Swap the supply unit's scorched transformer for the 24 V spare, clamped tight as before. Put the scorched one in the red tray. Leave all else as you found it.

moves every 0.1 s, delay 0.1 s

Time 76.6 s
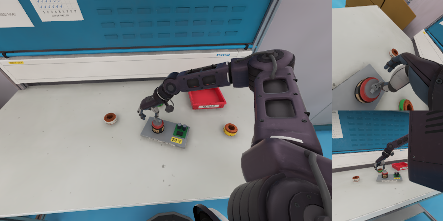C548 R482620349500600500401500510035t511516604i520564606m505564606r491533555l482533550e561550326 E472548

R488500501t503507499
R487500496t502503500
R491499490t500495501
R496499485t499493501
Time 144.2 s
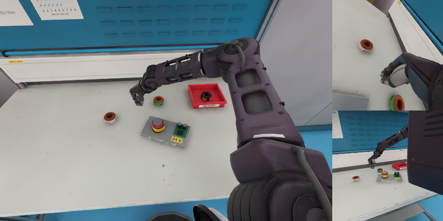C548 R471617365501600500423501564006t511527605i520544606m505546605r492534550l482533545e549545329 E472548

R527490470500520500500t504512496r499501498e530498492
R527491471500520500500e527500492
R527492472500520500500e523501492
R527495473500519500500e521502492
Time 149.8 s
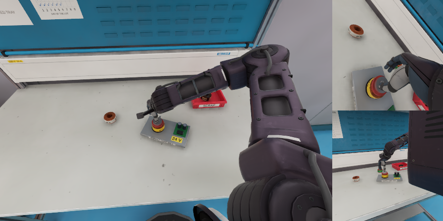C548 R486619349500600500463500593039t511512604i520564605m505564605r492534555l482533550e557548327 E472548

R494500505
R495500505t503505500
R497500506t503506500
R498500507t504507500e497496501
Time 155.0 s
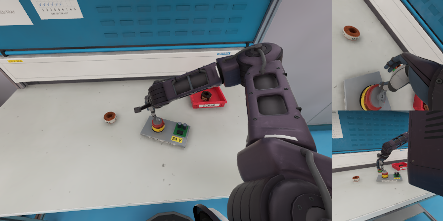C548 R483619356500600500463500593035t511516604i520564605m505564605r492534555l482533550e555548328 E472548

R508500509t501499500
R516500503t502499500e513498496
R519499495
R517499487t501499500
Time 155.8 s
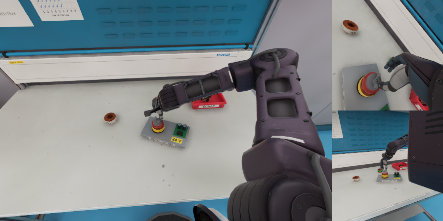C548 R492620350500600500463500593036t512515604i520564605m505564605r492534555l482533550e563550325 E472548

R495500492
R493500493
R492500494t503498500
R492500496
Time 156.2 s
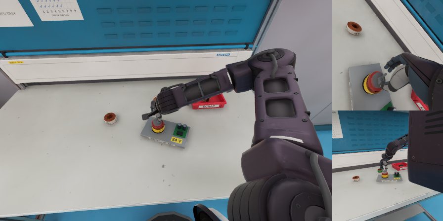C548 R490620348500600500463500593035t510517604i520564605m505564605r492534555l482533550e561550326 E472548

R491499498
R491499499t505498501
R491499501t506498501
R491500502t507499501
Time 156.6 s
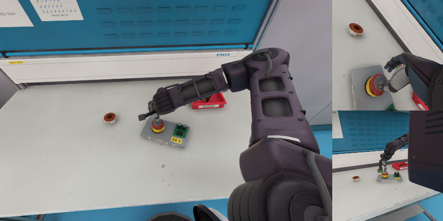C548 R487620348500600500463500593038t509513604i520564605m505564605r492534555l482533550e558550327 E472548

R491500504t508501500
R493500505t509503500e492496502
R494499506t509504500e496497501
R496499507t508506500e498498500
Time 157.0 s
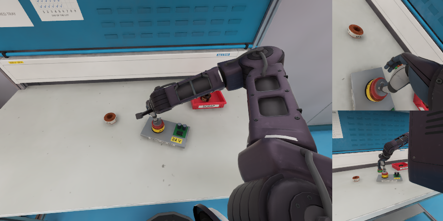C548 R485620350500600500463500593041t513510605i520564605m505564605r492534555l482533550e556548328 E472548

R498499508t506507500
R499499508t504508499
R496499508t503509499
R492499509t501510499
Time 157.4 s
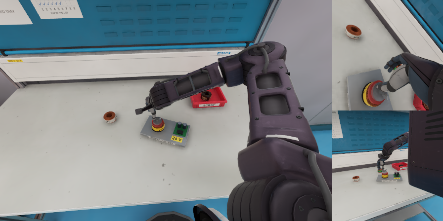C548 R484618353500600500463500593039t517512605i520564605m505564605r492534555l482533550e555547328 E472548

R494499511t500509499
R500500513t497503500
R509500509t496497500
R516499504t496496501
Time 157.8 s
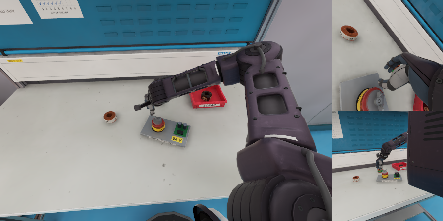C548 R485618358500600500463500593032t516519604i520564605m505564605r492534555l482533550e555547328 E472548

R518499495t497496500
R517499488
R511499489t499499500
hold
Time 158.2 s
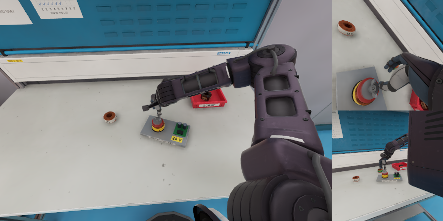C548 R491618355500600500463500593036t513515604i520564605m505564605r492534555l482533550e562548325 E472548

R500500498
hold
hold
R501499494
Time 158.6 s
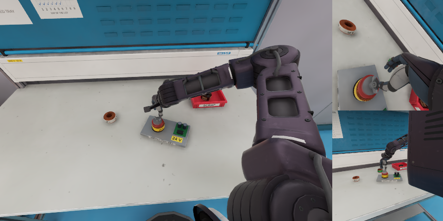C548 R491618355500600500463500593036t513515604i520564605m505564605r492534555l482533550e562548325 E472548

R502499490
R501499488
R500500490
R498500491
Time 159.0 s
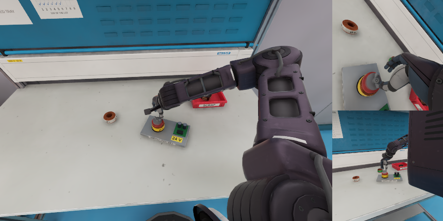C548 R492618351500600500463500593034t512517604i520564605m505564605r492534555l482533550e563548325 E472548

R496500491
R495500491t501496500
R493500492t502495500
R492500494t503494501
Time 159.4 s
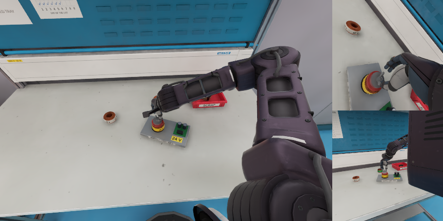C548 R490618349500600500463500593033t510518604i520564605m505564605r492534555l482533550e562548325 E472548

R491500495t504494501
R491499497t505495501
R490499498t506496501
R491500500t507497501
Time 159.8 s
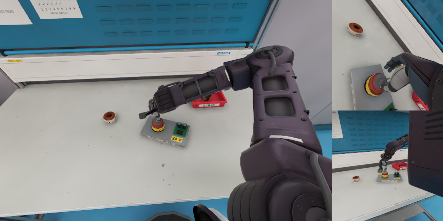C548 R488618348500600500463500593038t509514604i520564605m505564605r492534555l482533550e559548326 E472548

R491500502t508498500
R492499504t509500500
R493499505t509502500
R494499506
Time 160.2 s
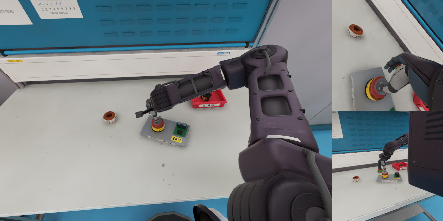C548 R485618350500600500463500593042t512509605i520564605m505564605r492534555l482533550e557548327 E472548

R496499507t507505500
R498499508t506507500
R498500508t505508499
R495500508t503510499e496497501
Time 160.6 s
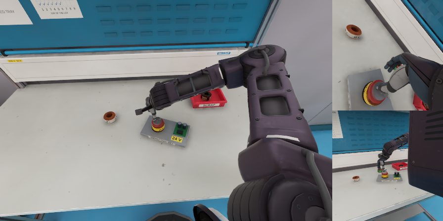C548 R485618353500600500463500593043t517509605i520564605m505564605r492534555l482533550e556549328 E472548

R492499509t501511499e492496502
R495499512t499510499
R501499513t497505500
R510500508t496498500
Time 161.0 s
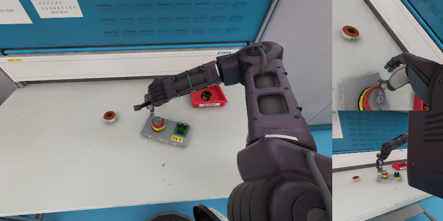C548 R484618357500600500463500593032t517519604i520564605m505564605r492534555l482533550e555547328 E472548

R517499502t496496501
R518499493
R516499486
R510500484t499499500
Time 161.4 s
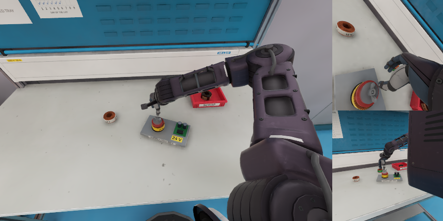C548 R490618356500600500463500593036t513515605i520564605m505564605r492534555l482533550e561548326 E472548

R506500486
R502500489
R499499490
R497500491
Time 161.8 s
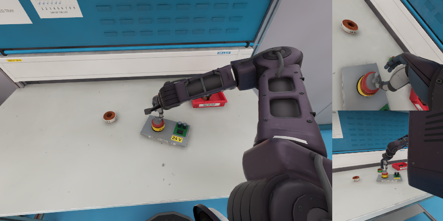C548 R492618351500600500463500593034t512517604i520564605m505564605r492534555l482533550e564548325 E472548

R496500491
R495499491t501496500
R494499492t502495500e495498502
R492500494t503494500e493498503
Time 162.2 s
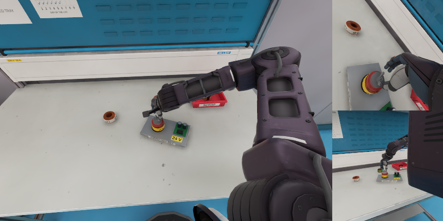C548 R490618349500600500463500593033t510518604i520564605m505564605r492534555l482533550e562548325 E472548

R491500495t504494501e493499503
R490500497t505495501e493500503
R490499499t506496501e492499503
R491499501t507497501e491497503
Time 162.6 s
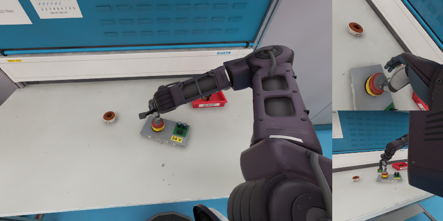C548 R488618348500600500463500593038t509513604i520564605m505564605r492534555l482533550e559548326 E472548

R491499502t508499500e493499502
R492500503t509501500e493500502
R493499505e496501501
R495499506t508504500e498500501
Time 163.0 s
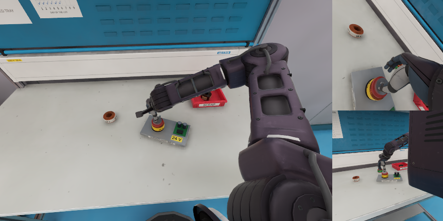C548 R485618350500600500463500593042t512510605i520564605m505564605r492534555l482533550e557547327 E472548

R496499507t507506500e497499501
R497499508t505507500e498498501
R498500508t504508500
Rt502509499
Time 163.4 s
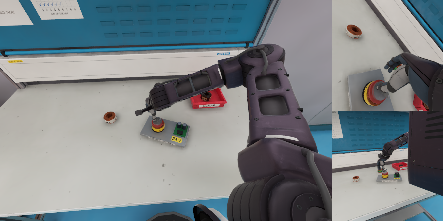C548 R485619353500600500463500593042t516510605i520564605m505564605r492534555l482533550e556548328 E472548

Rt501510499
R499499501t500510499
Rt499510499
Rt498509499
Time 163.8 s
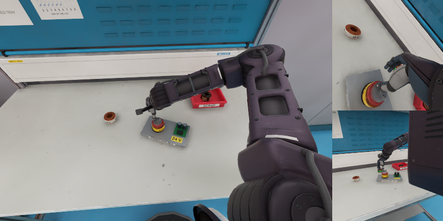C548 R485619353500600500463500593038t516513605i520564605m505564605r492534555l482533550e556548328 E472548

Rt498509499
Rt498508499
R498499502t498508499
R494499505t498507499
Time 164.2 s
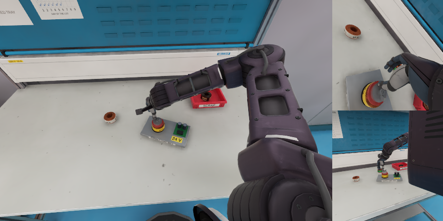C548 R485619353500600500463500593034t515517604i520564605m505564605r492534555l482533550e556548328 E472548

R493499508t497505499
R497500512t497502499
R504500511t499495501
R513499507t500494501
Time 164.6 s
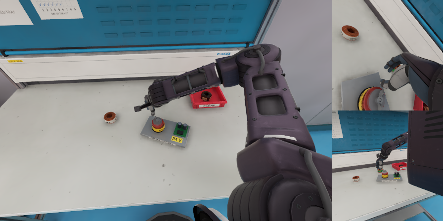C548 R484619357500600500463500593030t512521604i520564605m505564605r492534555l482533550e555548328 E472548

R517499499t501494501
R518499491
R514499486
R509499485
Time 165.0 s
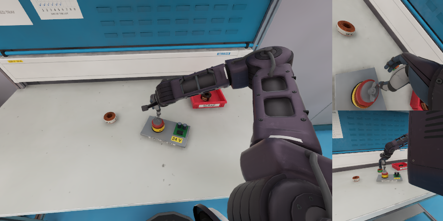C548 R491619355500600500463500593036t513515605i520564605m505564605r492534555l482533550e562549326 E472548

R504500486
R501500489
R499500491
R498500491
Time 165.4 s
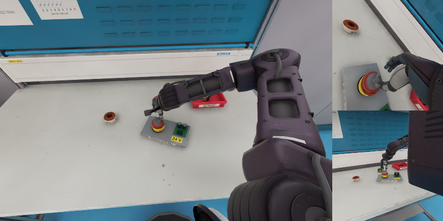C548 R492619351500600500463500593036t513515605i520564605m505564605r492534555l482533550e563549325 E472548

R496500492
R494500492
R493499493
R492499494t503497500e491496503
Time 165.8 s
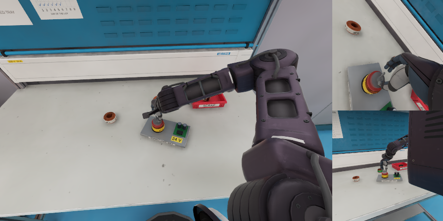C548 R490619349500600500463500593034t510517604i520564605m505564605r492534555l482533550e562550325 E472548

R491499495t504496500e490497503
R490499497
R490499499t506497501
R491499502t507498501
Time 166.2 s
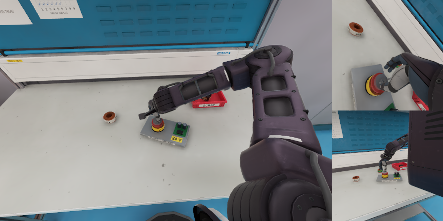C548 R487619348500600500463500593038t509514604i520564605m505564605r492534555l482533550e559548326 E472548

R491499503t508499501
R492500504t509501500
R493500505t509503500
R495500507t508505500
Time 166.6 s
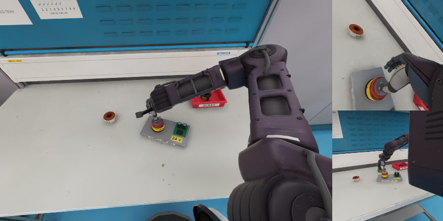C548 R485619350500600500463500593042t512509605i520564605m505564605r492534555l482533550e557548327 E472548

R497499507t507507500
R498499508t506508500
R497499508t504509499
R493499509t502510499
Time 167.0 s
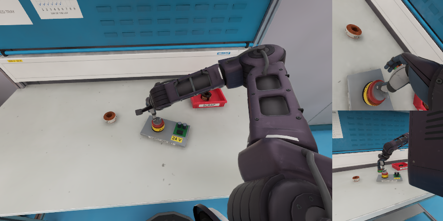C548 R485619353500600500463500593041t517510605i520564605m505564605r492534555l482533550e556548328 E472548

R492499510t500510499
R497500512t499508499
R505500511t496500500
R513499507t496496501
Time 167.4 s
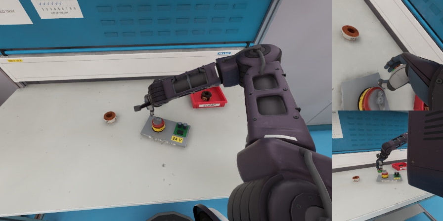C548 R484619357500600500463500593032t517520604i520564605m505564605r492534555l482533550e555548328 E472548

R517499499
R517499491t498497500e519498493
R514499486e515498494
R509499485
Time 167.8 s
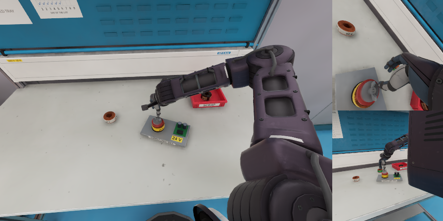C548 R491618355500600500463500593036t513515604i520564605m505564605r492534555l482533550e562547325 E472548

R504499486
R501500489
R499500491
R498500491
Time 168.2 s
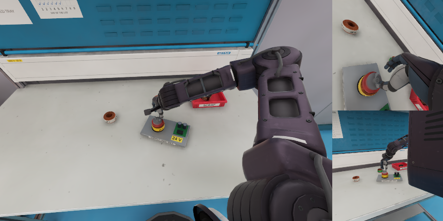C548 R492618351500600500463500593033t512518604i520564605m505564605r492534555l482533550e563548325 E472548

R496500491t501497501
R494500491t501495501
R493500492t502494501
R492500494t503493501
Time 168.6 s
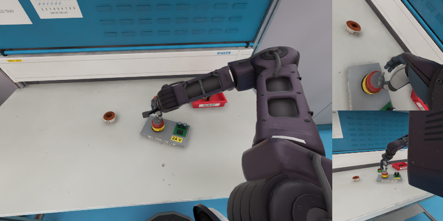C548 R490618349500600500463500593033t510518604i520564605m505564605r492534555l482533550e562548325 E472548

R491500495t505494501
R490500497t505494501
R491500499t506495500
Rt507496500
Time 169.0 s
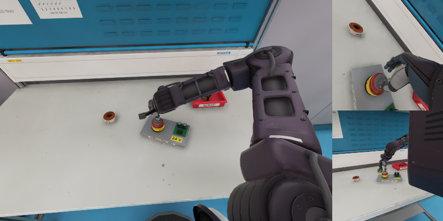C548 R487619348500600500463500593038t509513605i520564605m505564605r492534555l482533550e559549326 E472548

Rt508498500
Rt508500500
Rt508501500
Rt507502500
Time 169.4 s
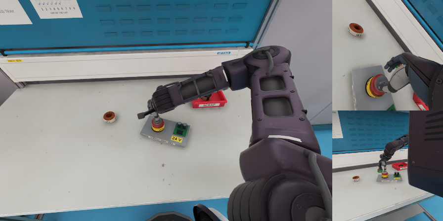C548 R487619348500600500463500593040t512512604i520564605m505564605r492534555l482533550e559549326 E472548

hold
Rt506503500
R496499499
R494499501t505503500
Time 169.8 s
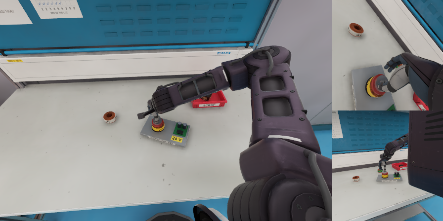C548 R487619348500600500463500593038t514513604i520564605m505564605r492534555l482533550e559549327 E472548

R492499503t504503500
R492499505t504504500
R494499506
R496499507t504505500
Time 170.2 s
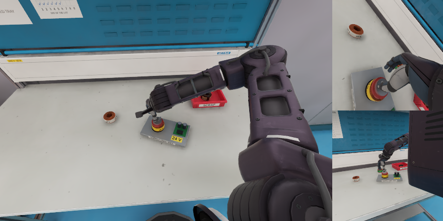C548 R485619350500600500463500593039t514512605i520564605m505564605r492534555l482533550e557549327 E472548

R497499507t503506500
R498499508t503507500
R497500508t502508499
R493500509t501509499e493497502
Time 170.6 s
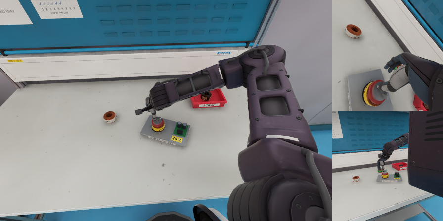C548 R485619353500600500463500593040t516511605i520564605m505564605r492534555l482533550e556549328 E472548

R493500511t500510499
R498499513t499508499
R506499511t497500500
R514499506t497496500
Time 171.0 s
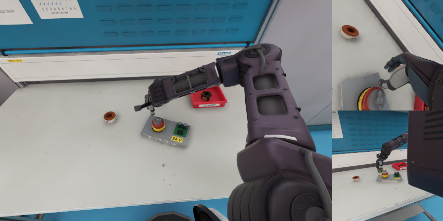C548 R484619357500600500463500593031t515520604i520564605m505564605r492534555l482533550e556548328 E472548

R518499498t497495500
R517499489t499496500
R513499485
R508500485
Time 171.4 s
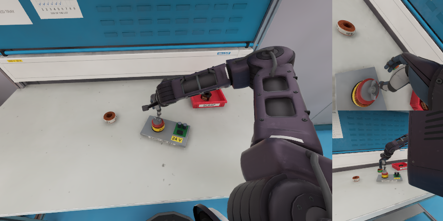C548 R491619355500600500463500593036t513515604i520564605m505564605r492534555l482533550e562549325 E472548

R504500487
R500500489
R498499491
R497500492
